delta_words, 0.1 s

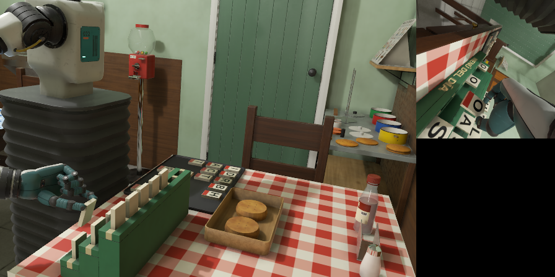R -237 379 715, 95 17 -27, 26 5 96, 19, tips 15 22 124, 15 67 125, 7 45 63, -10 43 56, -22 42 51. Base. Camera 498, 2 29 96, 100 -7 0

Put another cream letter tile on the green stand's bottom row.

R right 4 down 1 near 18 tipnear 2 cw 1 tipright 3 close 15t502518496i502483495m500500500r500500500l501499501 B500500500
